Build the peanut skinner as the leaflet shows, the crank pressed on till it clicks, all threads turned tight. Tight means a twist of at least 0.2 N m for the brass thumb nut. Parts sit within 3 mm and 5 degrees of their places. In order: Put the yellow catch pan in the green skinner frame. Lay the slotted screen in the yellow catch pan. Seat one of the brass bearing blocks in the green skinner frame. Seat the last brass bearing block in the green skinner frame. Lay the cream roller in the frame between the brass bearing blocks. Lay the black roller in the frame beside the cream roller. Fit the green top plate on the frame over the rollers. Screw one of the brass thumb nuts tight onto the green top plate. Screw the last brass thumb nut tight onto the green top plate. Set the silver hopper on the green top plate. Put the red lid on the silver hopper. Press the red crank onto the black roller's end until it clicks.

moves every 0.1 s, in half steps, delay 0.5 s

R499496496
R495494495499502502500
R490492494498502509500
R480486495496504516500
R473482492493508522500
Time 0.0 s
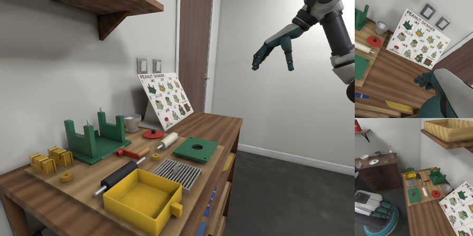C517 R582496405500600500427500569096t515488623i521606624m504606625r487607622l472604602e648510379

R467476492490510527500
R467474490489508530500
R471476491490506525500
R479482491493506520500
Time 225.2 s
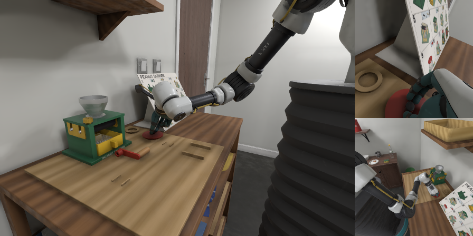C517 R473564418463593510525500597019t515526624i524560625m506560625r490540566l479539559e559515418

Ri500501500m500496501
Rt500504499i500499499m500501500
Rt500509498i499498498m500501499r500500499l500500499
Rt501513497i499495498m500499498r500500497l501500497
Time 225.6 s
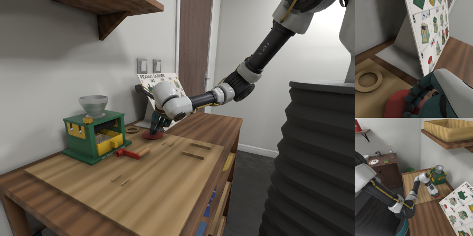C517 R473564418463593510525500597015t515526624i524555625m506556625r490540566l479539559e559515418

R501496498t501513497i499495498m500497498
R501488498t501512498r500500497l501501497
R501476498t501509499r500500497l501500498
R501464498t501506499i498495499m499497499l500500498
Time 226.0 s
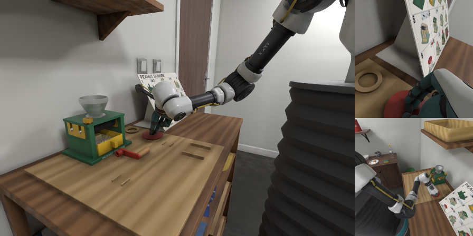C517 R473564418463593510525500597013t515525624i524554625m506552625r490540566l479539559e559515418

R501452498r500500497l500500498
R500440498500498500500l500500498
R497436495502494500500t501508498m500497499r500501497l500501498
R492438492502490500500t502509498l500501498
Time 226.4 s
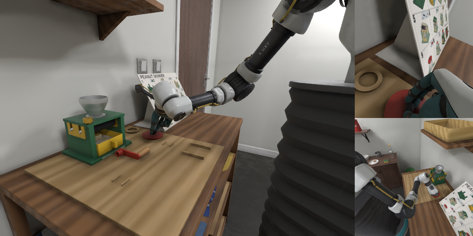C517 R473564418464593509525500597010t515528624i524553625m507554624r490540563l479539556e559515418

R486446487500484500500t502511497i499494497m500496498r500501498
R480448478500476500500r500501498l500501499
R478450468500470500500l500501499
R477450458500466500500r499501499
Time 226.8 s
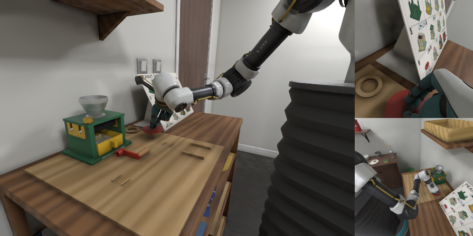C517 R473556418463593509525500597011t515527624i523553626m506553624r490540559l479540554e557510423

R479444450500466500500r499502499
R480438443500468500500
R481434441500470500500
R481434439500472500500
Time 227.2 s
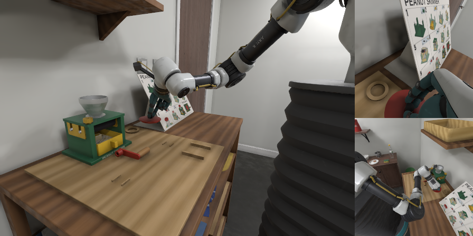C517 R471544416462592506514500599010t515528624i524553625m506553625r490541557l478541552e553502430

R479434439500474500500
R471436441500476500500
R460442446500476500500
R447450453500476500500
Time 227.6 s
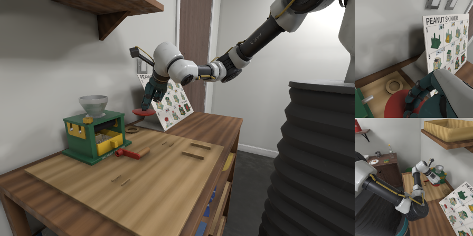C517 R466534406462593497491500600010t515528624i524553625m506553624r490543556l478542551e550498432

R435462463500478500500
R423474474500480502500
R419484483500482502500
R418494492500482502500
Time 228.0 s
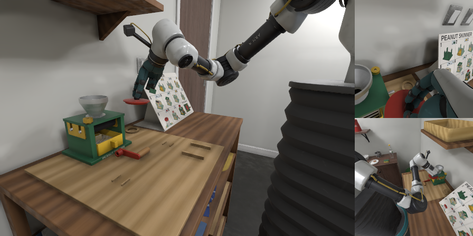C517 R462521395464593490473500596010t515528624i524553625m506553624r489543556l478542551e545502424

R425500498500484502500
R439504503500486502500
R453502503500490502500
R468502504500494500500
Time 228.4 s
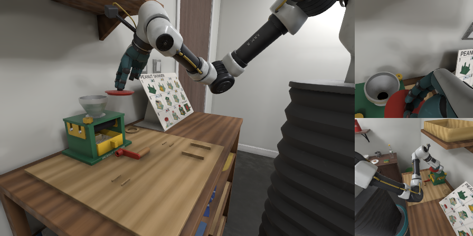C517 R449513387466593485458500591010t515528624i524553625m506553624r489543556l478542551e536507410

R484500502
Rt501506499i499495499m500497499
R502498500500500502500
hold
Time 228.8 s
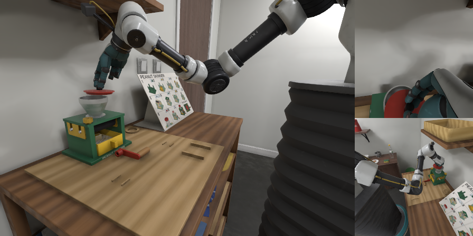C517 R434513386468593481448499585010t515528624i524553625m506553624r489543556l478542551e529506402

Rt502507499
hold
hold
R504496499
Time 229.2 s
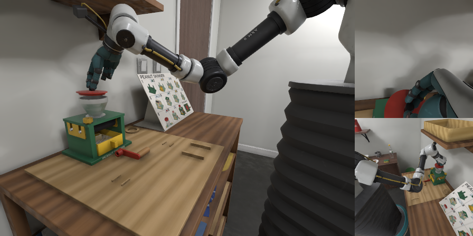C517 R429514387469593480445500584010t515528624i524554625m506553625r489543556l478542551e527504399

R506494500
hold
hold
hold
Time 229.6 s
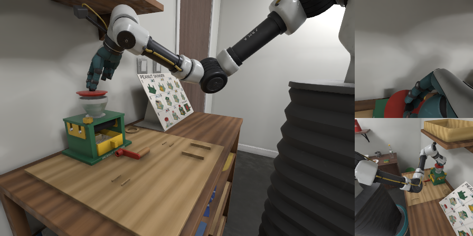C517 R429514387468593480445499584011t515527624i524553626m506553625r489543556l478542551e527505399

R500498500
R499500502
R500504506
R500506508
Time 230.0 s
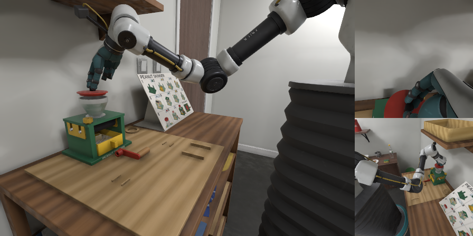C517 R429514387468593480445499584011t515527625i524553626m506553625r489543556l478542551e528505400

R500506506
R499502504500500500500
R500502500
R502502500
R503504497
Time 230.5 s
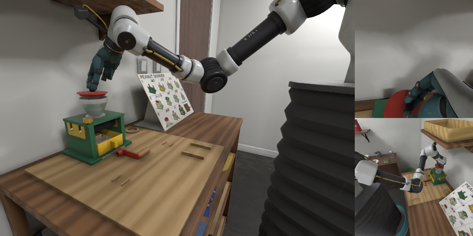C517 R429515388468593480445499584011t515527625i524553626m506553625r489543556l478542551e528505400

R504504499
R504504499
R502502500
hold
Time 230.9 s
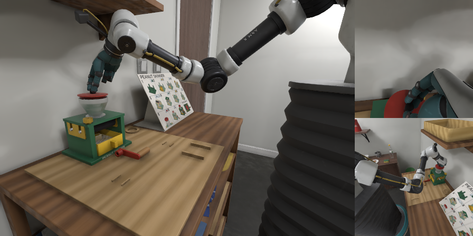C517 R428517389468593480445499584011t515527625i524553626m506553625r489543556l478542551e528505401

hold
hold
Rt500504499i499497499m500499499
R504496499t499500500i500499500m500499500
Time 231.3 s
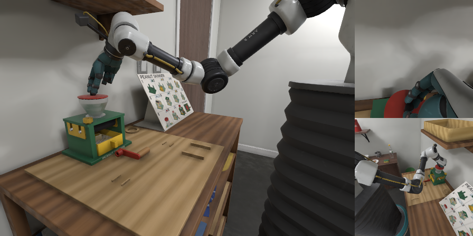C517 R428518389468593480445499584011t515527625i524553626m506553625r489543556l478542551e529505401

Rt500498500i500502500m500502500
Rt500496500i500504500m500505500
Rt501491499i500516499m500516500r500499502l500499501
Ri500517499m500516500r501496503l500500503
Rt500498500i499512500m500511501r500499505l500499503
Rt499504500r500499503l501498506
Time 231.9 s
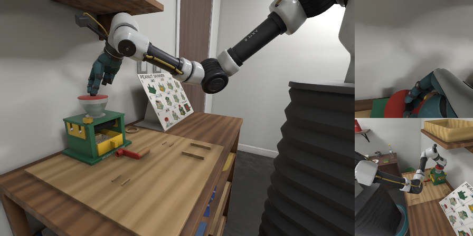C517 R428518389468593480445499584012t515527625i524554626m506553625r489543556l478542551e529505401

R504494499r500501505
R504492499r500499505l500500503
R506488500r500499505l500500502
R509482502r500500502
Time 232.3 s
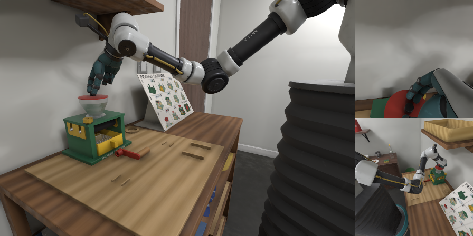C517 R428518389468593480445499584032t516519624i524566625m506566625r490542557l478541552e529505401

R513476501501498498500r500500501
R518476498l501500501
R519478495501496498500
R517484496
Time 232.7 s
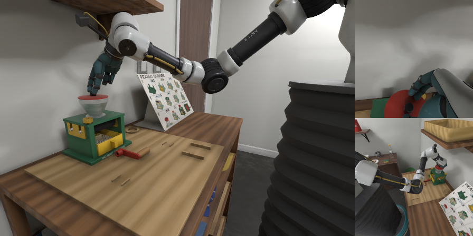C517 R428518389468593480445499584033t515523624i523571626m506570626r490541563l478539558e529505401

R512488497
R508494498500498500500
hold
hold
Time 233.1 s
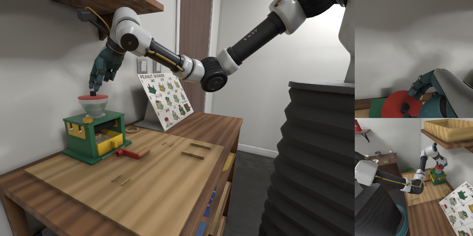C517 R430515389470593480445499583033t515523624i523571626m506570626r490540566l478539559e529504403

hold
Ri500501500m500499499
Rt500492502i499510502m499491494
Rt500480502i496523501m499478478
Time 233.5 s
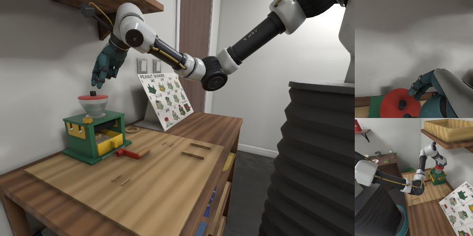C517 R433513389470593480443499582033t515523624i523571626m506570626r490540566l479539560e529503405

Rt500470500i494529499m500475460
Rt500473497i496524496m499484461
hold
Ri497505498m501500489
Rm501500495
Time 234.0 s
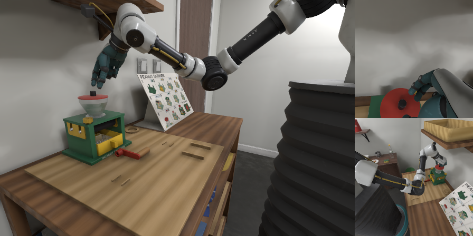C517 R433513389470593480443499582037t515519625i523577627m506564621r490540566l479539560e529503406

Rm501500496
Rm500500498
hold
R507498496t500515501i499489501
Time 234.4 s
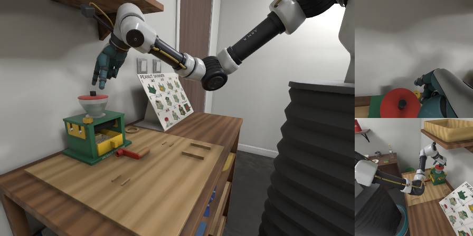C517 R433513389470593480443499582068t515489623i518602625m505543579r490540566l479539560e529503406

R515500492501498498500t500516501i499488501
R528504489503492495500t501514501i500487501
R545510483506488492500t500512500i500488500
R560518477508484490500t500514500i500488500
R573530469509480487500t500513500i500489500
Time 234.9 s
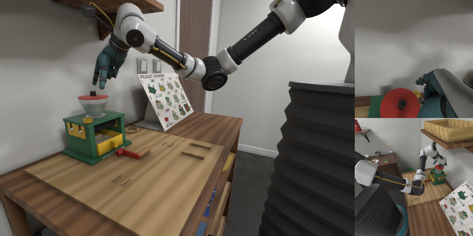C517 R433513389470593480443499582071t515488623i516605624m506543574r490540566l479539560e529503406

R576540467511476487500t500511500i500488500
R576552467511476485500t500499500i500498500
R570562468511476485500t500504499i500494499m500500498r500500499l500500499
R561570472511476485500t500502500i500495500m500501500r500500501l500499500
